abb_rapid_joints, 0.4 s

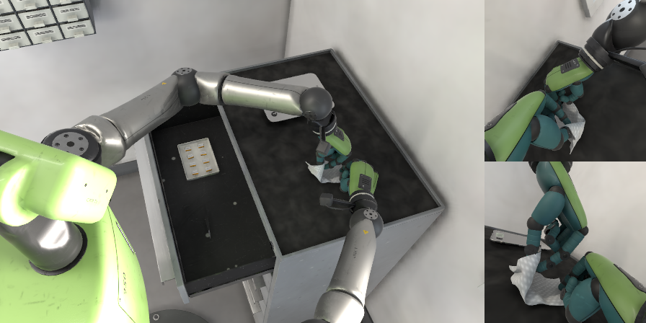R joints 75 1 -97 46 -8 19 107, 682 198 172, 6 65 -76, 57 60 56, 0, tips 21 44 80, 17 48 125, 6 43 74, -10 40 66, -22 38 60. L joints 73 41 -66 87 67 -81 24, 618 205 217, -23 8 -97, -92 31 24, 0, tips 15 -39 123, 17 -53 124, 6 -45 63, -10 -43 56, -22 -42 51. Camera 230 -289 1049, 18 56 -81, 95 -30 0
T_ROB_R: MoveAbsJ [74.8,1.2,-96.8,45.5,-8.3,19.1,107.2], vmax, fine, tool0;
T_ROB_R: g_MoveTo 0.0;
T_ROB_R: Set_thumb [21.5,43.9,80.3];
T_ROB_R: Set_index [17.1,48.0,124.6];
T_ROB_R: Set_middle [6.4,43.4,74.3];
T_ROB_R: Set_ring [-10.0,40.2,65.9];
T_ROB_R: Set_little [-22.2,38.3,60.0];
T_ROB_L: MoveAbsJ [73.3,40.7,-66.3,87.0,67.1,-80.5,23.7], vmax, fine, tool0;
T_ROB_L: g_MoveTo 0.0;
T_ROB_L: Set_thumb [15.4,-39.1,123.1];
T_ROB_L: Set_index [16.6,-53.4,123.9];
T_ROB_L: Set_middle [6.4,-45.0,62.9];
T_ROB_L: Set_ring [-9.8,-42.8,55.7];
T_ROB_L: Set_little [-21.9,-41.8,51.2];

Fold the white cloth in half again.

T_ROB_R: MoveAbsJ [77.5,7.2,-98.0,51.8,-7.8,19.1,108.9], vmax, fine, tool0;
T_ROB_R: Set_thumb [21.8,44.5,80.9];
T_ROB_R: Set_index [16.6,47.5,124.6];
T_ROB_R: Set_middle [6.4,43.3,74.3];
T_ROB_R: Set_little [-22.2,38.3,59.9];
T_ROB_L: MoveAbsJ [74.1,38.9,-66.7,83.9,67.9,-82.1,22.6], vmax, fine, tool0;
T_ROB_L: Set_thumb [16.3,-47.2,120.1];
T_ROB_L: Set_index [17.6,-47.0,121.9];
T_ROB_L: Set_middle [6.4,-45.1,62.9];
T_ROB_L: Set_ring [-10.8,-42.5,55.9];
T_ROB_L: Set_little [-21.2,-41.0,52.0];
